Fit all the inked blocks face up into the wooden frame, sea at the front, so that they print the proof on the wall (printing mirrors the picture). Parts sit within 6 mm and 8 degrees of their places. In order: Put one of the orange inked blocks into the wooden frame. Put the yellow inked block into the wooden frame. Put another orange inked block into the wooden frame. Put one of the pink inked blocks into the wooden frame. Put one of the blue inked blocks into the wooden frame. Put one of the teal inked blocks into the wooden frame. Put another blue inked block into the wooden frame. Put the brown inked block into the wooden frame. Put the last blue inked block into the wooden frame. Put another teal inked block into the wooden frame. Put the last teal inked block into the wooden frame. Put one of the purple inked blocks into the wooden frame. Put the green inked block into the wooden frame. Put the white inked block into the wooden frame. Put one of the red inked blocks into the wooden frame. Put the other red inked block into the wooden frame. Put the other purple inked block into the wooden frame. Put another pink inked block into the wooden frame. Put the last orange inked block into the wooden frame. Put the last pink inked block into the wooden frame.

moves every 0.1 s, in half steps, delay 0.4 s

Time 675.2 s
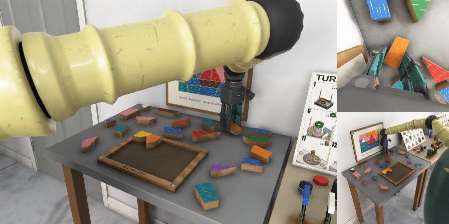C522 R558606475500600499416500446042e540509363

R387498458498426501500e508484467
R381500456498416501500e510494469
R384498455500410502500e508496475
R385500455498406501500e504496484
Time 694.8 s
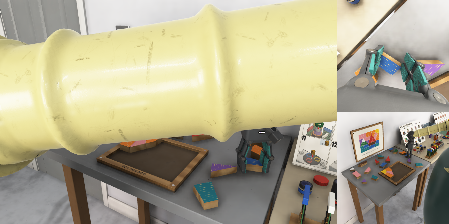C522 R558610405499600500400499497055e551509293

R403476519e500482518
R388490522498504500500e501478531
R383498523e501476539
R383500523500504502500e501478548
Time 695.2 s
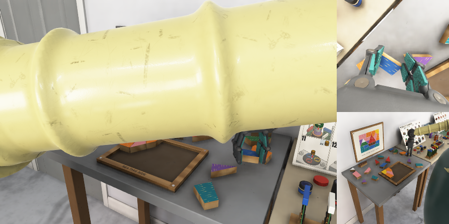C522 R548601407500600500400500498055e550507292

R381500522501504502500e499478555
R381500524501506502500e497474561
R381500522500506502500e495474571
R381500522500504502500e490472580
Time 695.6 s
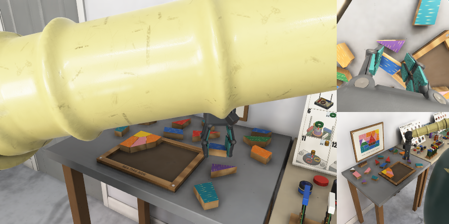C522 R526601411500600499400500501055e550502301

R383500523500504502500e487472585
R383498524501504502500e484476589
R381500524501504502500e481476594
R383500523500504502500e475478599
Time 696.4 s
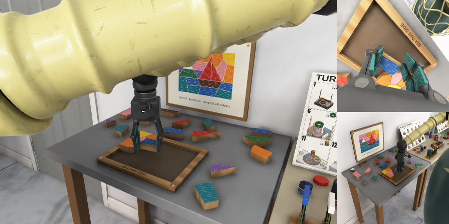C522 R474601420500600499400500508055e544490338

R476506504
R489504501
R494502500
R496502501
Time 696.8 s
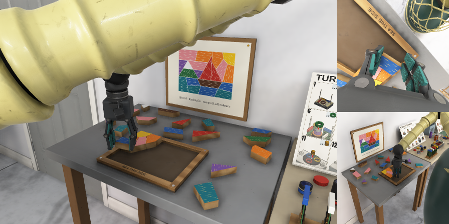C522 R457602423500600499400500510055e538488354

R498502501
hold
hold
hold
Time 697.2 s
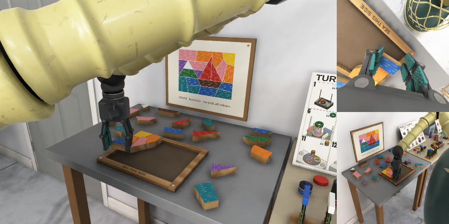C522 R456602423499600500400499510055e538488355

hold
R500500500500498500500
hold
R500504500
R500506500
R500506500
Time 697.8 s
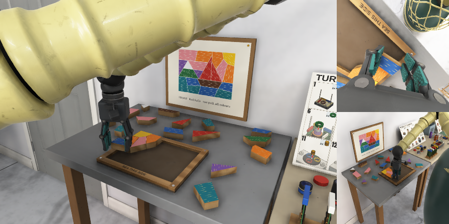C522 R456603423499600500400499509055e538488355

R500506502
R500506502
R501506504
R501506504
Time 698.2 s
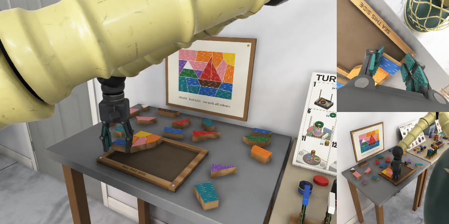C522 R457604423499600499400499509055e538489356

R501506502
R501506502
R501508502
R500508502
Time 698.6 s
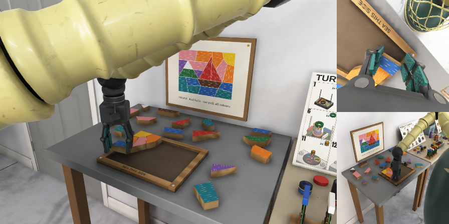C522 R457606424499600499400499509055e538489357

R500510502
R500510500e504510501
R500508500e504510501
Re500502502
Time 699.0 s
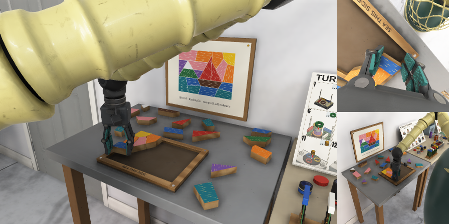C522 R457607424499600499400499509055e538490357

R498500500
hold
hold
hold
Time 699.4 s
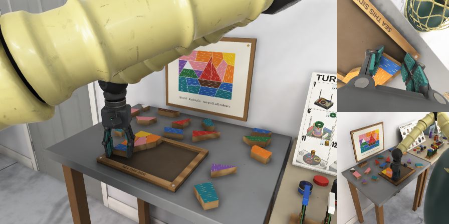C522 R457609425499600499400499509055e538491358

R498500500
R496500501
hold
R500502500500500500514
R500502500500500500508
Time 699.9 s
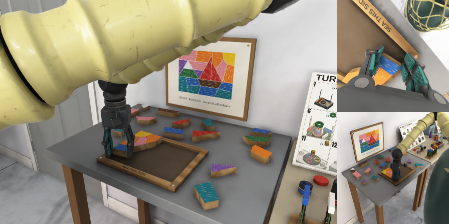C522 R457609424499600500400499509055e538491358

hold
hold
R498496500
R500488500
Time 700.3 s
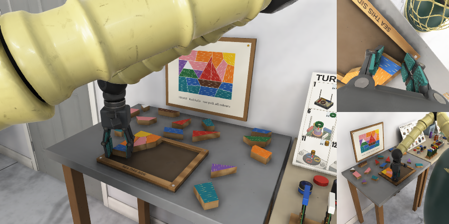C522 R457609424499600499400499509069e538491359

R502478500e503492488
R511460507500504500500e503486478
R526448519500510500506e503480470
R554458538500516500500e505486470
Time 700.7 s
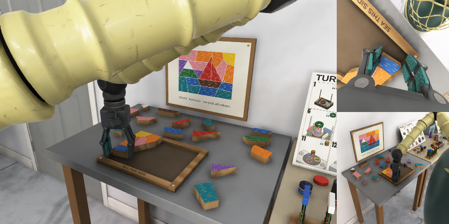C522 R457608424499600500400499509063e538491358

R579476555500524500509e508500475
R593490566500530500500e508508485
R596496569500532500506e505512495
R598498570500536498500e504512501
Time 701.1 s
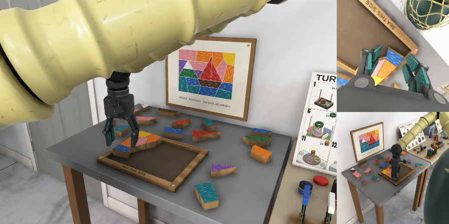C522 R463599429499600500401499516069e539487352

R599500568500538498503e500512508
R599500568500540500500e499512514
R598500570500540498500e497512520
R598500570500540498500e493510529
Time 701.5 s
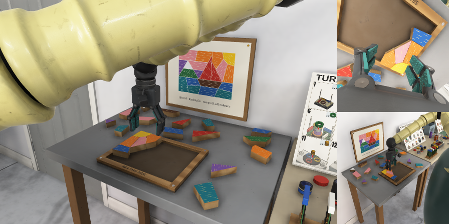C522 R484598444499600500408499540082e540490350

R596500569500540498500e492514531
R596498569500538498500e491516535
R596500569500536498500e488516540
R594502569500532498500e487522544
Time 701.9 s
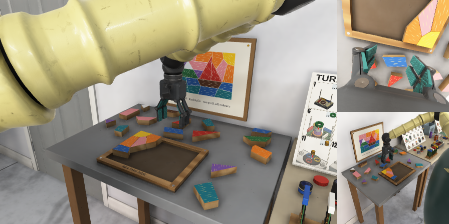C522 R506598459498600499424499565085e540492354

R589504565500526498500e486528546
R575510556503520497500
R557514543503514497500
R534516527500508498500
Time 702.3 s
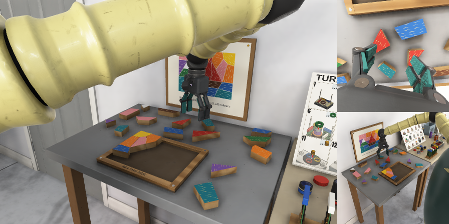C522 R528598474498600498445500583085e537497363

R516516512500504498500
R503512505
hold
hold
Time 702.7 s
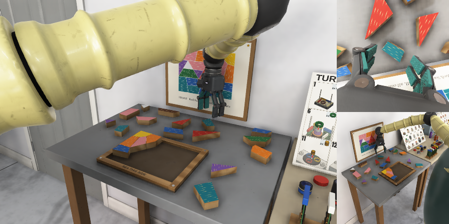C522 R541601484498600499455500589085e535502371

hold
R500500500
hold
hold
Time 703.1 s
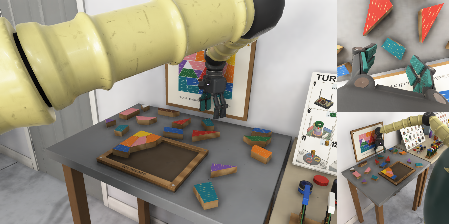C522 R541602485499600499455500589085e534503372

hold
R500506498
R503514497
R503526497500502500500e504518499
R500534498
R500532498
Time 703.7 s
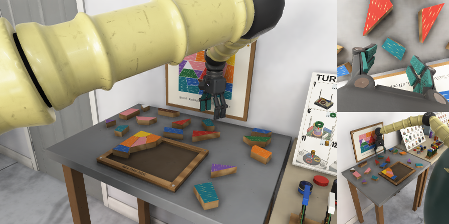C522 R542603485499600499455500589085e534503372

R500522500
R498516500
R498512500
R500508500
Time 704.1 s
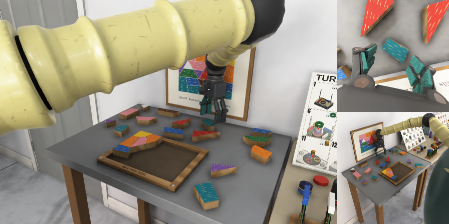C522 R542609484499600499456500590085e535507373

R500502500500500498478
hold
hold
hold
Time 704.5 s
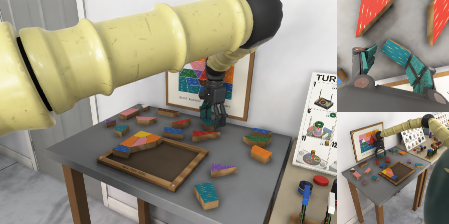C522 R542612484499600499456500590085e535508373

hold
hold
hold
hold
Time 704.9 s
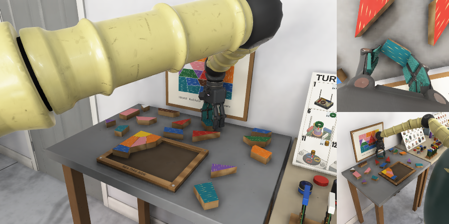C522 R542612484500600500456500590069e535507373

R498488500
R496474499
R487456493500492500500e505478481
R475444484500482500500e509474471
R457454467500462502500e514472460
R438474452500440502500e517478455
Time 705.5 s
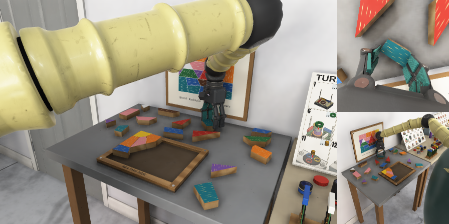C522 R542611484500600500456500590068e535506373

R427490445498422500500e518486453
R423498444498410500500e517494457
R425500446498404501500e516498461
R431500448498404501500e515502465
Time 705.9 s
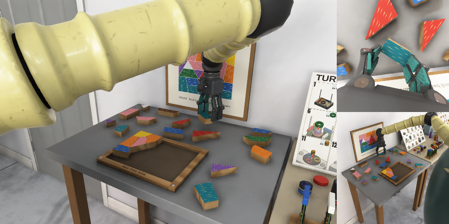C522 R535601478500600500437500578068e538500364

R436500451498404501500e514506467
R437500454500404502500e511504472
R439502456500404500500e511504474
R439500456498404500500e507502481
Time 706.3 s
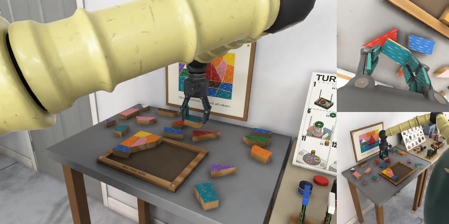C522 R519601466500600500402500520069e541499355

R441500456498406500500e507504481
R443500457500406502500e507506481
R441500456500404502500e506504485
R441500456500404500500e505504487
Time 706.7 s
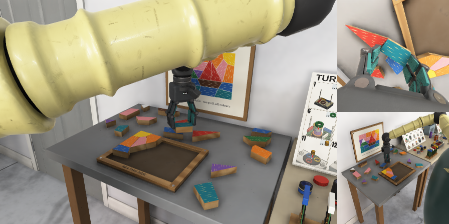C522 R504601454500600500419500441069e544500350

R441500456498406500500e504504491
R439500456498406500500e501500494
R437500454500406500500e501502494
R436500451500406500500e501502494
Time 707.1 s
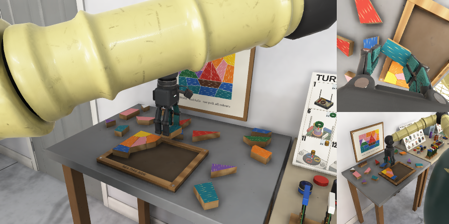C522 R493600446500600500471500404069e545500346

R432500448498404501500
R429500447498406501500e499500506
R428500449500416500500e498504510
R432502450500428500500e497500512
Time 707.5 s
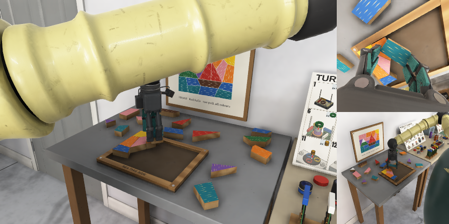C522 R479601436500600500542500409069e546501344

R441504455500444502500e495500513
R451504463500458502500e495500513
R468506478498476500500e496502516
R483506487e497500512
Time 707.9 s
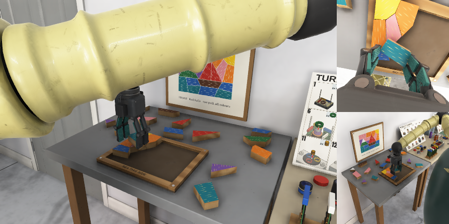C522 R464601424500600500590500455068e545500346

R491506494500498502500
R493504496
hold
hold
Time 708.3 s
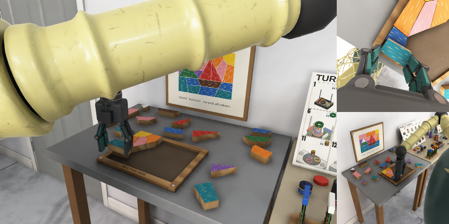C522 R455602417500600499598500481068e544500349

R498500500
hold
hold
hold
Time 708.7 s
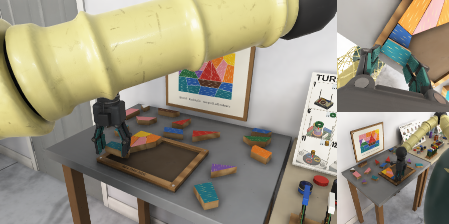C522 R454603416499600499598501482068e544501349

hold
R498502500
R499504498
R498506500
R500506500
R500506500
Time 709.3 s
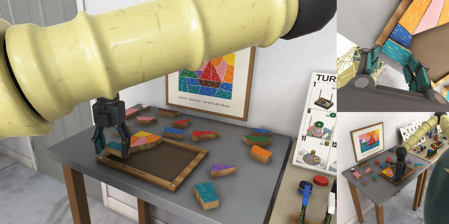C522 R454603416499600499598501481068e544501350

R500508500
R500510502
R501510504
R501508504
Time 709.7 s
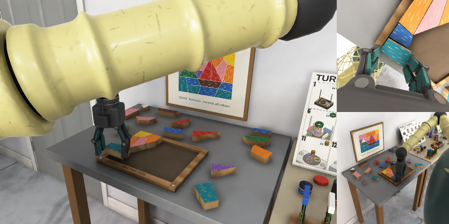C522 R454604416499600499598501481068e544501350

R501508502
R500510500
R500510502
R500510502
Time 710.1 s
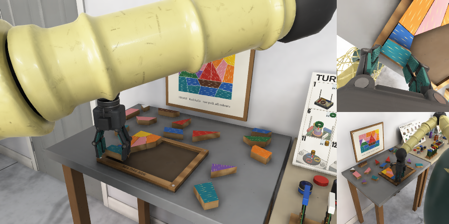C522 R454606417499600499598501481068e544502351

R500508500e499510504
R498504500e502508500
Re500504500
hold
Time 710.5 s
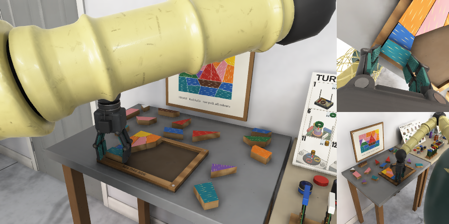C522 R454609417499600499598501481068e544503352

hold
hold
hold
hold
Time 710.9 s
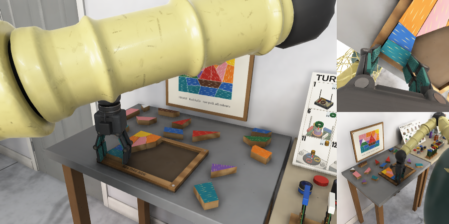C522 R454610417499600499598501481068e544504352

R498498501
hold
R500500502500500500514
R500502502500500500508
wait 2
R498496500
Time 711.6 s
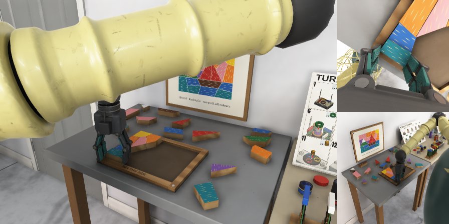C522 R454609417499600499598501481072e544504352

R498488500
R500478500500504500500
R503468503499518498503
R508462508499536498496e500484490
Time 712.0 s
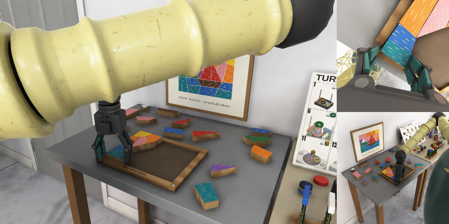C522 R454609417499600499598501481077e544504352

R516464518500556500500e504490483
R524470527500570500490e504488484
R532478531500582500500e500488490
R533488535500590500497e500492494
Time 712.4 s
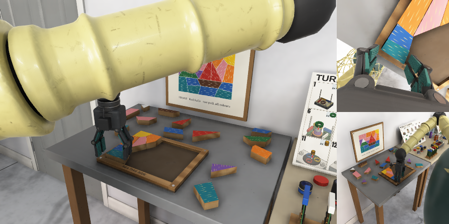C522 R454604418500600499596500472080e544501351

R531496534500590500500e498496500
R531498532500590500497e498494501
R530498530500592500500e500496500
R528498530500592500497e500500502
